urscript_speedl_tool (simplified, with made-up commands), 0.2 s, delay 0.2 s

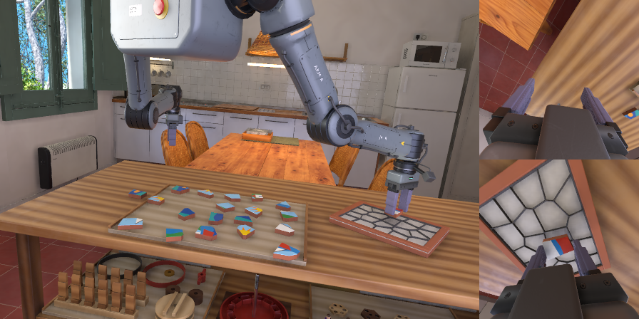R 520 360 994, -1 100 0, 86 0 51, 55. L -283 290 1484, 0 100 0, 26 0 -96, 94. Base. Camera 423, 2 23 97, 100 -7 0

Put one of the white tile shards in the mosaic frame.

right: speedl(in_tool([0.006, 0.001, 0.031, 0.00, 0.00, -0.05]), a=5)
right: rq_move(114)
left: speedl(in_tool([0.000, 0.000, 0.000, 0.00, 0.00, 0.00]), a=5)
left: rq_move(0)
set_base([0.000, 0.000, 0.00])
